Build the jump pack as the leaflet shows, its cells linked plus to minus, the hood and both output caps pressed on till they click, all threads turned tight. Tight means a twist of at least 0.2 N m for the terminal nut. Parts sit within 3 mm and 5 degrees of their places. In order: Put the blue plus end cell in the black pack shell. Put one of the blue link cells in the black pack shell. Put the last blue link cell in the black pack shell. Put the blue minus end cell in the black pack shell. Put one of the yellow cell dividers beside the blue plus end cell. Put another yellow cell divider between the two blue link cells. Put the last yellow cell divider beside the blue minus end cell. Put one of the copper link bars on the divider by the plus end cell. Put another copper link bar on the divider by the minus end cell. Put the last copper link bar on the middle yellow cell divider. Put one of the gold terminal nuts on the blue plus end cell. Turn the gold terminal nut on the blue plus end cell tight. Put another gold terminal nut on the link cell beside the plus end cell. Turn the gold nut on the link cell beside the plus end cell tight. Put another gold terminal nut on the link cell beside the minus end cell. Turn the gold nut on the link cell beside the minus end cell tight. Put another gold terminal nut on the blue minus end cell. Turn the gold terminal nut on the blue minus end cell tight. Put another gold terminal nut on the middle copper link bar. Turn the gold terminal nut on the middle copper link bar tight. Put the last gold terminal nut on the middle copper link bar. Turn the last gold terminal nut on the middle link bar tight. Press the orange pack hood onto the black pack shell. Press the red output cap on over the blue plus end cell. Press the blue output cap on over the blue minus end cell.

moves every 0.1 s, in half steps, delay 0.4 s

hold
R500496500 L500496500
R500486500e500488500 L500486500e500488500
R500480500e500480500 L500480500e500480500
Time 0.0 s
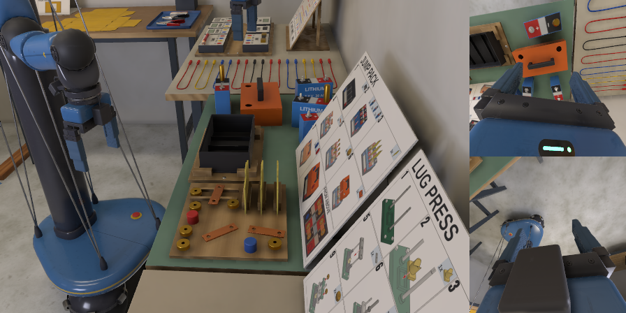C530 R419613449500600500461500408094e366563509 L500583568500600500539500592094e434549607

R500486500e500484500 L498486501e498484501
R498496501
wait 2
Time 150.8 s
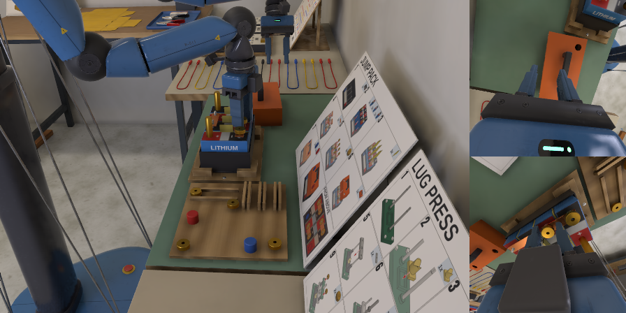C530 R495614487500600500462500407033e420562463 L523602561499591459400500502041e445545571

R500500500500392500500
R500500500500392500500
R500500498500394500500
R500500498500394500500
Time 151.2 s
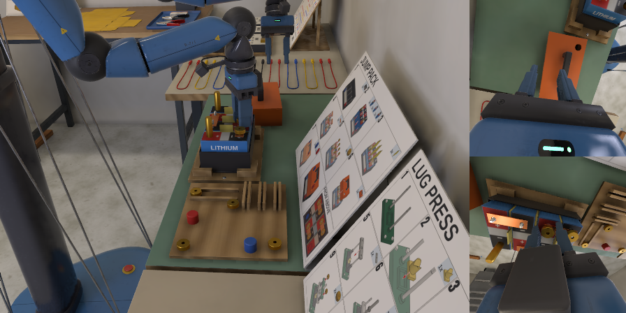C530 R495614487500600500541500409033e420562463 L523602561499591459400500502041e445545571

R498500500500394500500
R498498500500394500500
R500498500500392500500
R500500500500392500500
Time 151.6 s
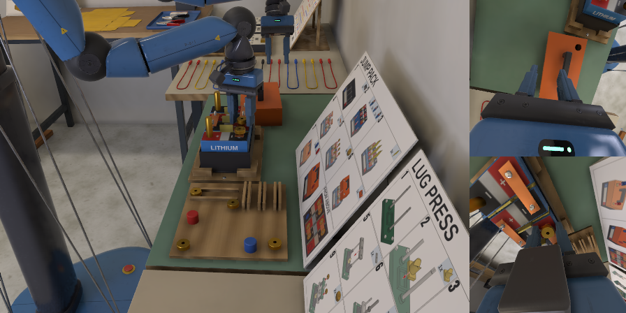C530 R496614487500600500595500468033e420562463 L523602561499591459400500502041e445545571

R500500500500394500500
R500500500500394500500
R500500500500392500500
R500498500500400500480
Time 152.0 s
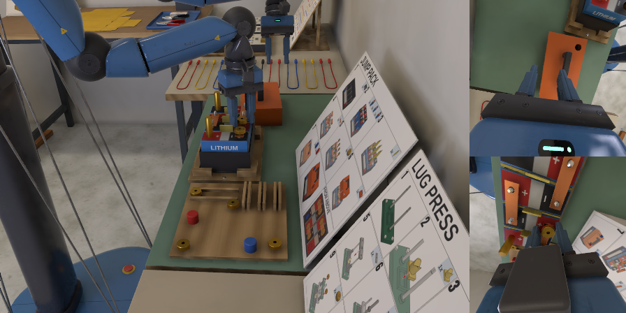C530 R495614487500600500589500547033e420562463 L523602561499591459400500502041e445545571

R498498500500436500500
R498500500500472500500
hold
hold
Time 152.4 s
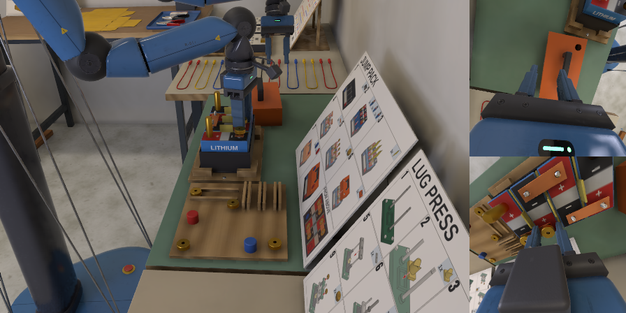C530 R496614487500600500527501596033e420562463 L523602561499591459400500502041e445545571

hold
hold
hold
R500500500500546500500
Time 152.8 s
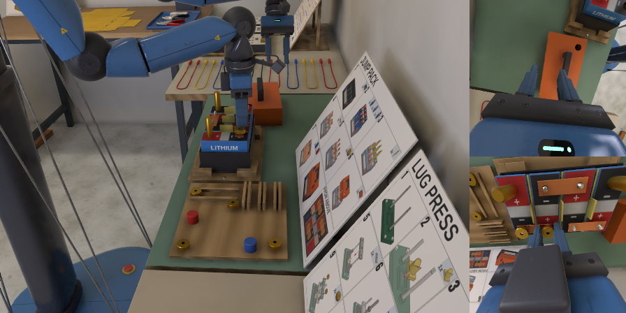C530 R495614488500600499497501600025e420562463 L523602562499591459400500502041e445545571

R500500500500590500500
R500500498500606500500
R500500498500608498500
R500500498500608498500
R500500500500606500500
R500500500500608500500
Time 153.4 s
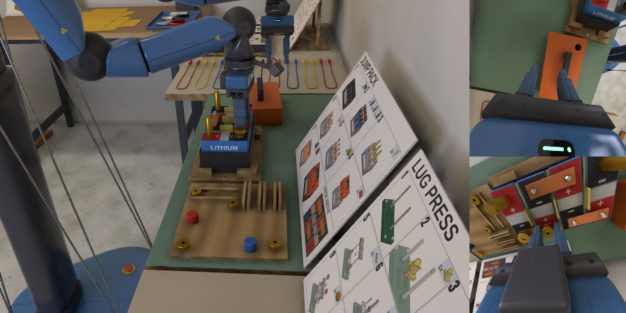C530 R495614488500600499520501598025e420562463 L523602561499591459400500502041e445545571

R500500498500608500500
R500500498500608500500
R500500498500608500500
R500500498500606500500
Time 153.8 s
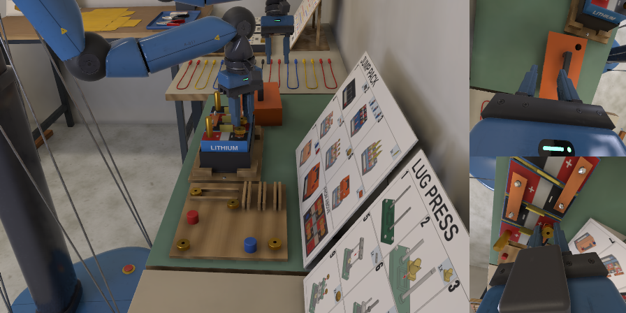C530 R495614488500600499590500544025e420562463 L523602562499591459400500502041e445545571

R500500498500606498500
R500500498500608498500
R500500500500608500500
R500500500500608500500
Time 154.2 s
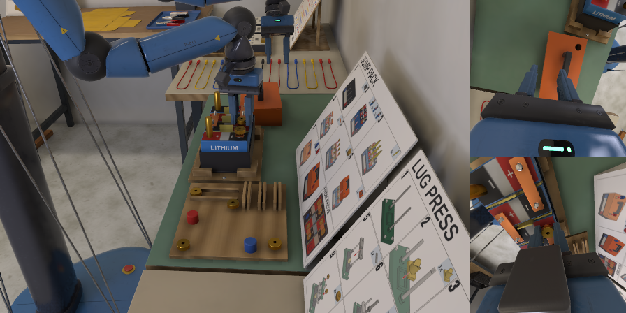C530 R495614488500600500593500464025e420562463 L523602562499591459400500502041e445545571

R500500498500608500500
R500500498500608500500
R500500498500608500500
R500500498500608500500
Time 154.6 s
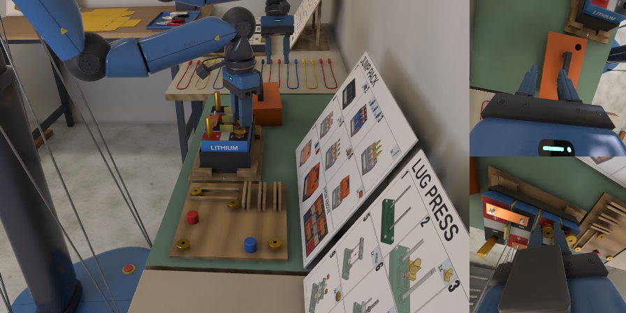C530 R495614488500600500538500407025e420562463 L523602562499591459400500502041e445545571

R500500500500608500500
R500500500500608500500
R500500500500606500500
R500500498498606500500
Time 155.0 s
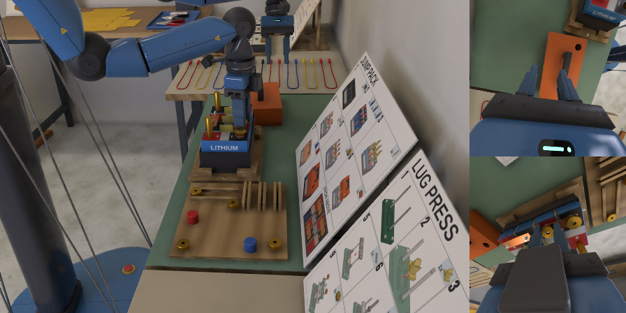C530 R495614487500600500458500409025e420562463 L523602562499591459400500502041e445545571

R500500498498608500500
R500500500500608498500
R500500500500608498500
R500500500500608500500
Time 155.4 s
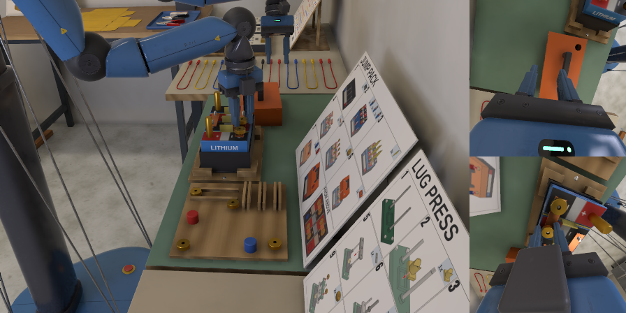C530 R495614487500600500405500468025e420562463 L523602561499591459400500502041e445545571

R500500500500600500510
R500500500500562500508
hold
hold
